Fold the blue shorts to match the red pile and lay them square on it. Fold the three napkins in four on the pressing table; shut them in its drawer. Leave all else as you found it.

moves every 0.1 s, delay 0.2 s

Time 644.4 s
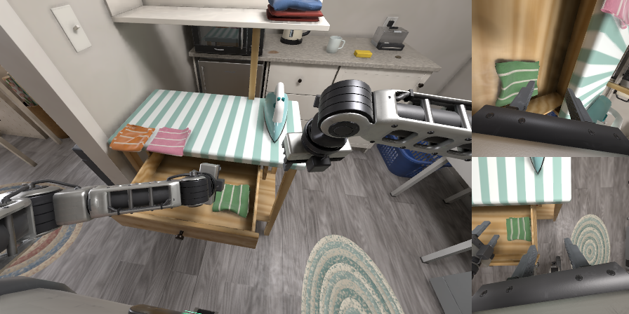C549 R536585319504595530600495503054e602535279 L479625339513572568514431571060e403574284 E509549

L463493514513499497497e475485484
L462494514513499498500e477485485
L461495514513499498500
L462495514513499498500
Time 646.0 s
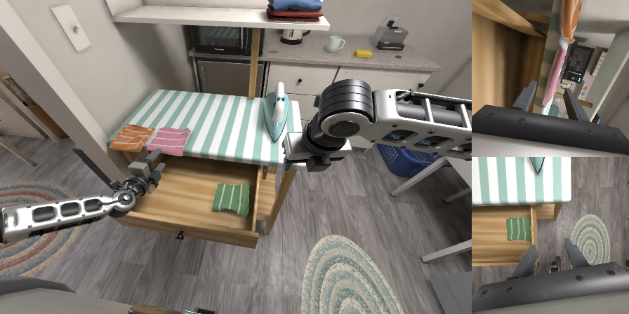C549 R536585319504595530600495503054e602535279 L428620359516522596504403522054e380562266 E509549

L502499508e503501506
L502499510501500499500e504502507
L502499512
L502499512
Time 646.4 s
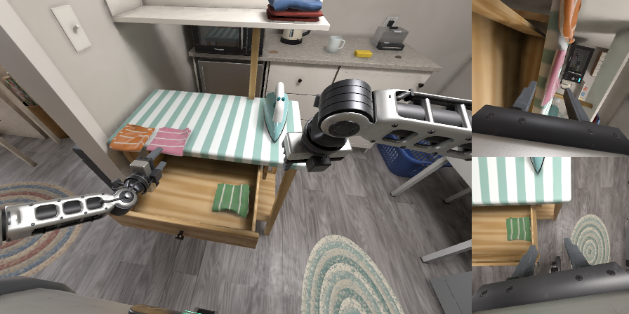C549 R536585319504595530600495503054e602535279 L429620360516522596504403522054e381562267 E509549

L502499513
L503499514
L502499514
L502498513500500500492
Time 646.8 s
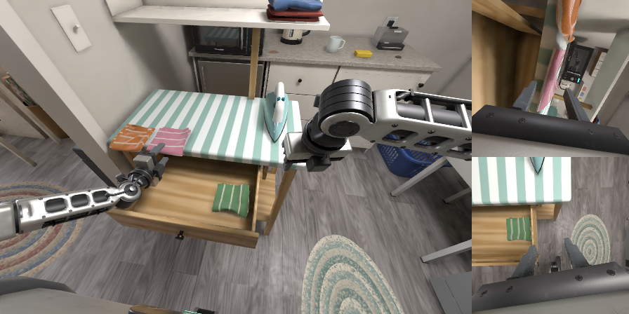C549 R536585319504595530600495503054e602535279 L430619366516521596503402521054e383564269 E509549

L501496508
L500494503500499500485
L500495500
L500497499500500500500
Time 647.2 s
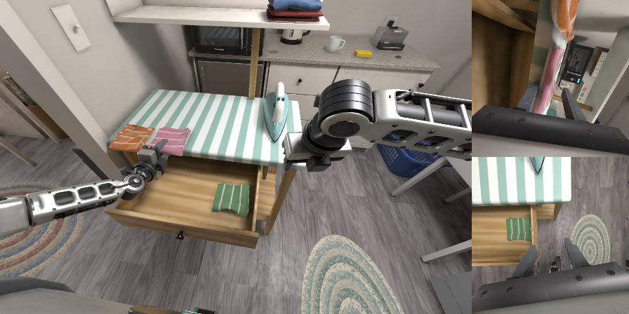C549 R536585319504595530600495503054e602535279 L431618371516521596503402521046e385565272 E509549

hold
hold
L500500500
hold
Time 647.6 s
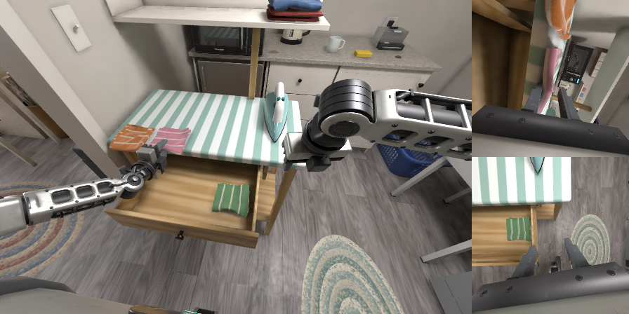C549 R536585319504595530600495503054e602535279 L431617371516521596503402521031e385564272 E509549

L500500500500500500489
L500502500
L499504499500500500484
L499505499
L499505499500500500495
L500505498500501500495
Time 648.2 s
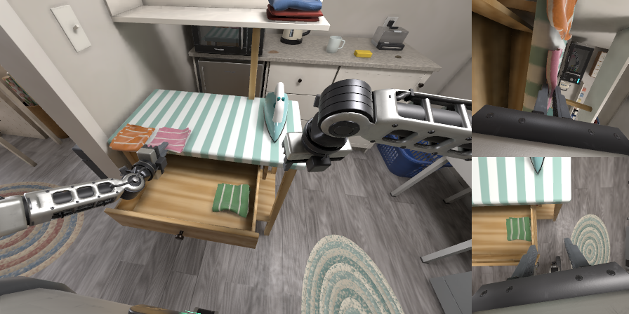C549 R536585319504595530600495503054e602535279 L430618371516521596503402521010e385565272 E509549

L500504498
L500503499
hold
hold
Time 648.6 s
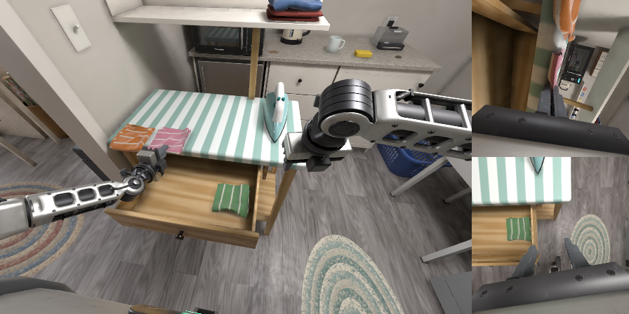C549 R536585319504595530600495503054e602535279 L430620370516521596504402521004e385565271 E509549

hold
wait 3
L500496500499500500500
L501492500498500501500
L501487499497499501500
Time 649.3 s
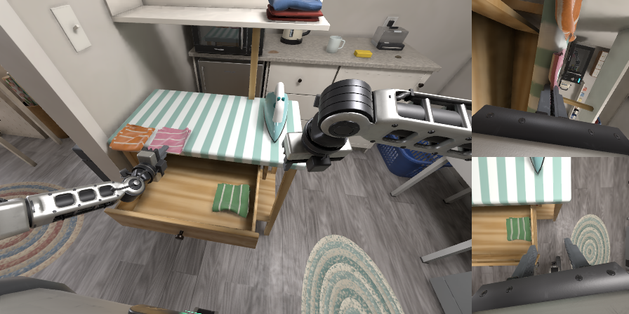C549 R536585319504595530600495503054e602535279 L430620370516522596504402521004e385566271 E509549

L500485498496499500500
L500489499
hold
hold
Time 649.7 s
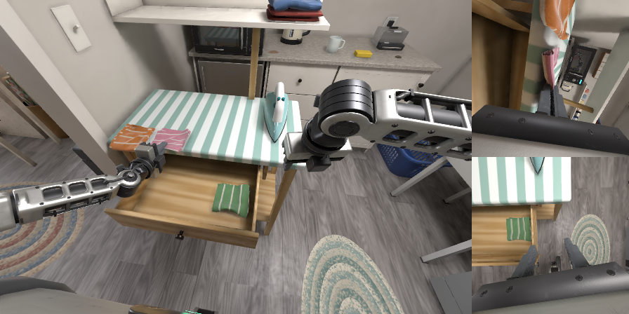C549 R536585319504595530600495503054e602535279 L430614370515526595504403526004e383561271 E509549

hold
hold
L500494501499500500500
L500487501498500501500
L500481500497500501500
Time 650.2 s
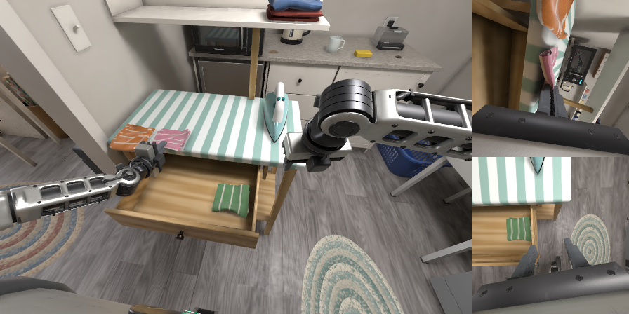C549 R536585319504595530600495503054e602535279 L430614370515527595504404526004e382561271 E509549

L501476499497500501500
L502474499496500501500
L503475499495501500500
L504477499495501500500
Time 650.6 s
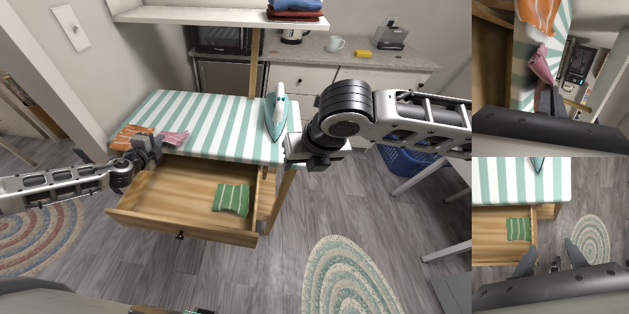C549 R536585319504595530600495503054e602535279 L431604370515531594506405530004e379555271 E509549

L504480498495500501500
L505484498495500501500
L506488497496500501500
L510491492496500501500
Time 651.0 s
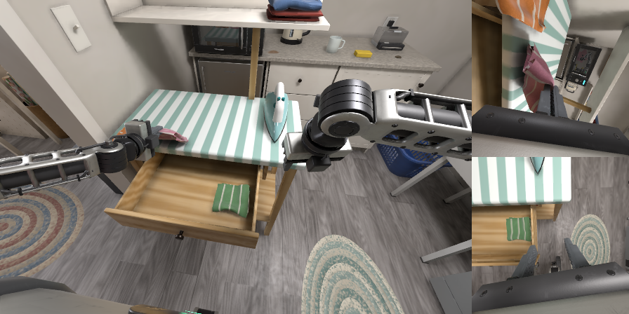C549 R536585319504595530600495503054e602535279 L432595369515538591507408538004e377548272 E509549

L514493487496500500500
L517494483497500500500
L519495481497500501500
L520497482497500501500e502498506
